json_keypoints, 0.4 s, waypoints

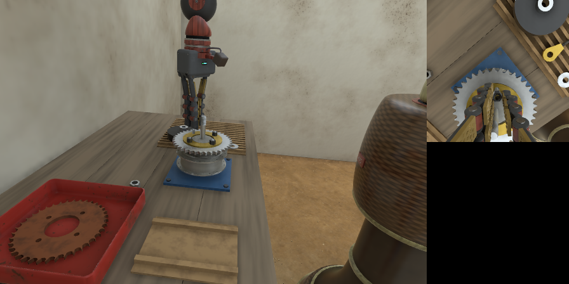R 677 150 144, 0 0 -100, -44 -90 0, 13. Camera 465 744 356, 23 -89 -40, -96 -28 6
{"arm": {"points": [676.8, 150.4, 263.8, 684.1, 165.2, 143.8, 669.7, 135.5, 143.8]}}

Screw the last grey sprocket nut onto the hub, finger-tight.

{"arm": {"points": [678.4, 150.3, 261.9, 684.8, 163.2, 141.9, 672.1, 137.3, 141.9]}}
